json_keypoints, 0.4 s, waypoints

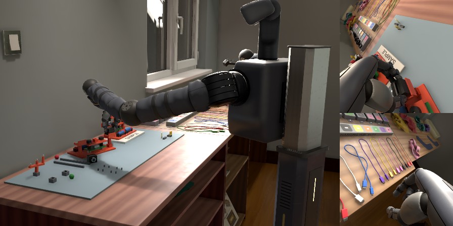R 572 -498 211, -4 -8 -100, 81 -59 1, 13, tips 15 27 124, 15 66 126, 7 44 74, -10 40 66, -22 39 60. L 678 256 100, 11 2 -99, -16 99 1, 28, tips 15 -25 124, 24 -68 125, 7 -68 125, -10 -42 56, -22 -42 51. Base. Camera -817 1217 551, 73 -65 -21, -66 -75 2
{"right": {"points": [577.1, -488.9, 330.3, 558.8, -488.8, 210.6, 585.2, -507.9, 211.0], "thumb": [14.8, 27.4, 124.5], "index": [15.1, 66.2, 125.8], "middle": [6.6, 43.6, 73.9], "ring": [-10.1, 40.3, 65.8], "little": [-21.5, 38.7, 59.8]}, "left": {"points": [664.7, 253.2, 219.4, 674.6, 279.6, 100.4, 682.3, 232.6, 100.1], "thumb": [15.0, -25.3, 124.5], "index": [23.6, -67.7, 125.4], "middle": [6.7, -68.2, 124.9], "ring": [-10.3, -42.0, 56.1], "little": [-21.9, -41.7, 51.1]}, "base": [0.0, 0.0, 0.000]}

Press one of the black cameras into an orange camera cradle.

{"right": {"points": [577.3, -488.5, 330.5, 559.6, -488.9, 210.7, 585.0, -507.3, 211.1], "thumb": [14.7, 27.2, 124.4], "index": [15.1, 66.4, 125.8], "middle": [6.5, 43.5, 73.8], "ring": [-10.2, 40.3, 65.8], "little": [-21.3, 38.6, 59.8]}, "left": {"points": [664.7, 253.3, 211.3, 675.6, 272.7, 92.2, 681.0, 239.8, 92.0], "thumb": [18.7, -57.2, 112.9], "index": [21.6, -51.7, 120.5], "middle": [6.0, -54.0, 120.0], "ring": [-10.6, -42.2, 55.9], "little": [-21.5, -41.7, 50.9]}, "base": [0.0, 0.0, -0.001]}
